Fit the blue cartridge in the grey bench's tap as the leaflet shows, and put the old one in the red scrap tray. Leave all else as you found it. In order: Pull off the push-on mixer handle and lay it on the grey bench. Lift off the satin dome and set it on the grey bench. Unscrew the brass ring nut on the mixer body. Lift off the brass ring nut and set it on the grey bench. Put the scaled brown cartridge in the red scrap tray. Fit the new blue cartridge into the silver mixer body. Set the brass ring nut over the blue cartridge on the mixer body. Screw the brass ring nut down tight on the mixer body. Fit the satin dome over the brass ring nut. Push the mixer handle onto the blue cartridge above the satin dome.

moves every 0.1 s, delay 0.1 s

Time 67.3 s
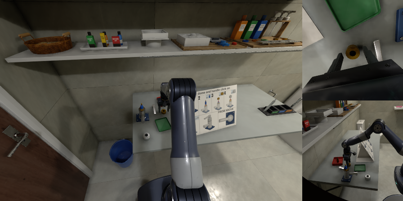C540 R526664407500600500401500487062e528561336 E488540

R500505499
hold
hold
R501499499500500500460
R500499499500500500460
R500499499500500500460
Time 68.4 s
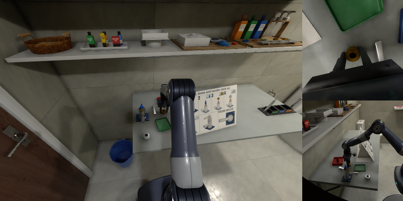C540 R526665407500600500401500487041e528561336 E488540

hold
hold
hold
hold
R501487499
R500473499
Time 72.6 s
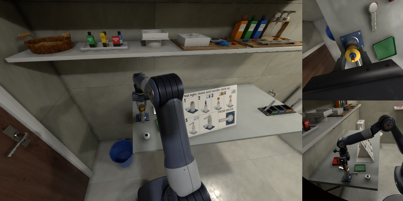C540 R482638394500600500599500511041e510549320 E488540

hold
hold
R501503499500524500500
R501503499500549500500
R500503499500558499500
R500503499500560499500
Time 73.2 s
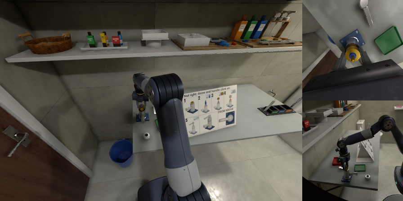C540 R482638394500600500594500465041e510549321 E488540

R500503499500559499500
R500503499500559499500
R500503499500560499500
R500503499500560499500
R500503500499559499500
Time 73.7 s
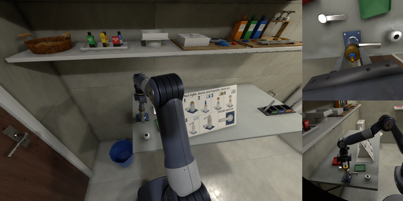C540 R482638394500600501510501400041e510549320 E488540

R500503500499559499500
R500503500500559500500
R500503500500559500500
R500503500500559500500
R500503500500560499500
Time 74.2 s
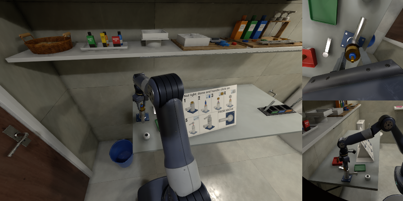C540 R482638394500600500415500447041e510549320 E488540

R500503500500559499500
R500503501500559499500
R500502501500559499500
R501502501500559499500
R501502501500560499500
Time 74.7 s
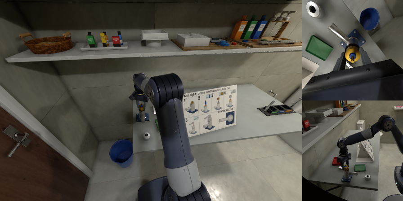C540 R482638394499600500415500552041e510549321 E488540

R501502500500560499500
R501502500500559498500
R501502500500560498500
R501502500500559499500
R501502500500560499500
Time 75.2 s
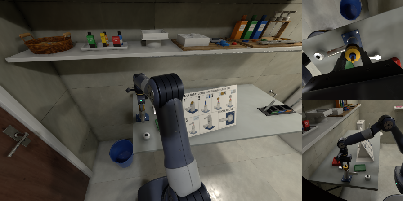C540 R482638394500600501499499600041e510549320 E488540

R501502500500559499500
R501502500500556499500
R501502499500535500500
R501502499500512500500
hold
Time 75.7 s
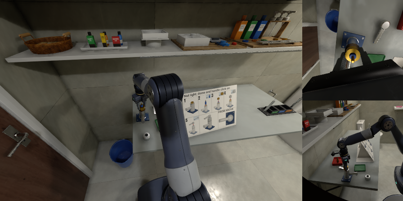C540 R482638394500600500581500559041e510549320 E488540

hold
R501502499500501500511
hold
hold
hold
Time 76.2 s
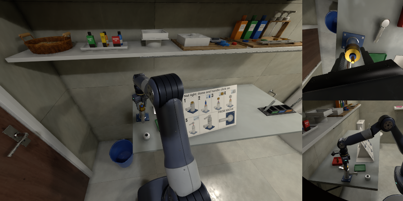C540 R482639394500600500583500556052e510549320 E488540

R501499499500486500500
R501499499500462500500
R501499500500447500500
R500499499500443500500
R500499499499441501500
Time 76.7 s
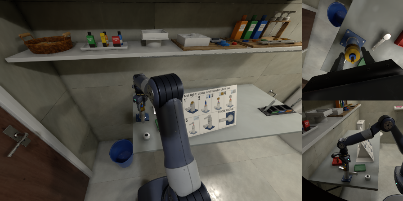C540 R482639394500600500537499593052e510549320 E488540

R501498499499441501500
R502498500500441501500
R501498499500440501500
R501499499500441501500
R500499499500442500500
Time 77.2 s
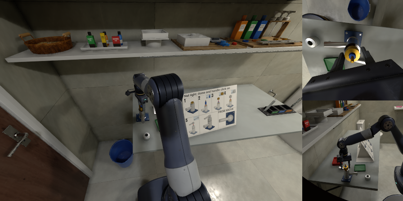C540 R482639394500600500432500574052e510549320 E488540

R501499499500442500500
R501499499500441501500
R501499500500441501500
R501499499500441500500
R500500499500441500500
